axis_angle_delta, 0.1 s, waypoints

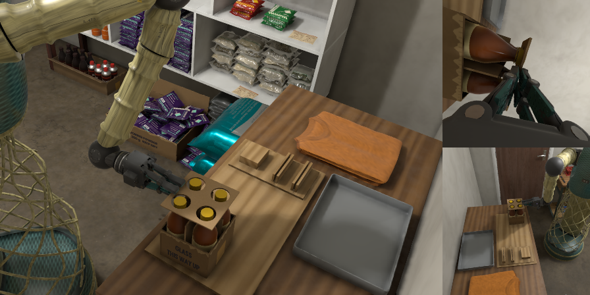R 547 -389 215, 72 -70 0, 0 0 100, 4. Camera 377 -1167 1051, 26 71 -66, 96 -27 9

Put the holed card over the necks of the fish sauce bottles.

position: 0.0 0.0 -2.8; rotation: 0.70 0.40 0.59 0.8; gripper: 0.0
